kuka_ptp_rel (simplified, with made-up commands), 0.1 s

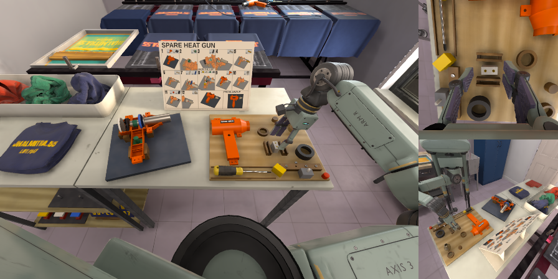R joints 67 91 -77 104 -75 99 -73, 680 -84 80, -8 19 -98, 93 38 0, 55. Torso joints 612. Base. Head 20 50. Camera 228 26 537, 60 22 -77, 34 -94 0

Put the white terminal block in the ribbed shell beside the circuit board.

PTP_REL {A1 0.03, A2 -0.21, A3 -0.22, A4 0.11, A5 -0.27, A6 -0.19, A7 -0.02}
